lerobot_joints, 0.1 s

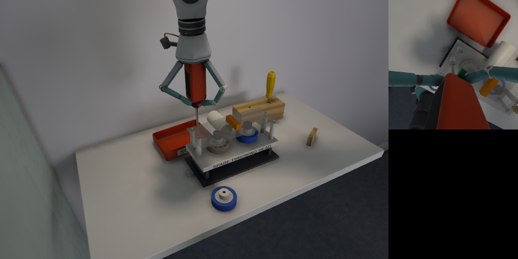R joints -36 128 18 102 -64 64 -24, 474 -350 223, -1 -1 -100, -68 -74 2, 25, tips 0 -19 165, 16 11 166, -15 10 166. Torso joints 439. Base. Camera 260 207 586, 31 -75 -58, -94 -35 -4
{"j1.pos": -36.0, "j2.pos": 127.8, "j3.pos": 18.3, "j4.pos": 101.6, "j5.pos": -63.5, "j6.pos": 63.7, "j7.pos": -24.0, "grip.pos": 14, "thumb_x.pos": 0.0, "thumb_y.pos": -19.3, "thumb_z.pos": 164.7, "index_x.pos": 16.5, "index_y.pos": 10.5, "index_z.pos": 166.4, "middle_x.pos": -15.3, "middle_y.pos": 9.9, "middle_z.pos": 166.1, "t1.pos": 439.3, "forward.pos": 0.0, "left.pos": 0.0, "turn_left.pos": 0.0}

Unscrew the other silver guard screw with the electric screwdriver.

{"j1.pos": -36.8, "j2.pos": 127.7, "j3.pos": 18.4, "j4.pos": 101.3, "j5.pos": -63.2, "j6.pos": 63.4, "j7.pos": -24.5, "grip.pos": 6, "thumb_x.pos": 0.0, "thumb_y.pos": 3.8, "thumb_z.pos": 149.8, "index_x.pos": -11.4, "index_y.pos": -6.3, "index_z.pos": 146.1, "middle_x.pos": 11.7, "middle_y.pos": -6.7, "middle_z.pos": 146.7, "t1.pos": 439.4, "forward.pos": -0.1, "left.pos": 0.2, "turn_left.pos": 0.0}
